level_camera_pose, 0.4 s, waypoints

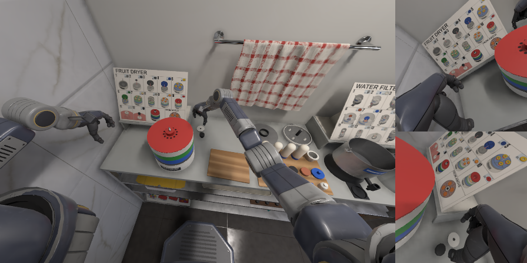R 12 556 557, -5 100 -5, -67 0 74, 43, tips 15 7 124, 15 87 126, 6 43 74, -10 40 66, -21 39 60. L -375 428 354, 0 100 1, -2 1 -100, 69, tips 15 -5 124, 24 -88 125, 6 -89 125, -10 -40 66, -21 -39 59. Base. Head 5 50. Camera 1501, 0 77 64, 100 0 0
R503639389495600495433500574043t500500500i500500500m500500500r500500500l500500500 L406607338500600501498501400069t500500500i500500500m500500500r500500500l500500500 B500500500 E500500

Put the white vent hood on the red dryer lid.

R503640391495600495433501574043i500501500l500500499 L406608340500600500498500400069r500500499 B551499499 E501499
